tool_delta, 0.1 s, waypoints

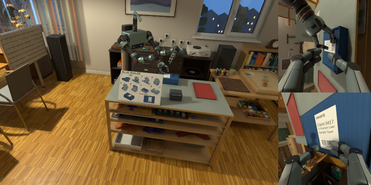R 361 851 1811, 63 75 -20, -71 67 23, 30, tips 0 -24 145, 12 24 147, -12 23 146. L 414 762 1909, -42 48 -77, 10 87 49, 16, tips 0 17 145, 12 -16 146, -12 -16 147. Base. Camera 1754, 2 54 84, 100 -3 0

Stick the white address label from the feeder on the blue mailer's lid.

R503473457500501499500t500500500i500499500m500501500 L499500500501499499499t500501500i500500500m500500500 B501501500
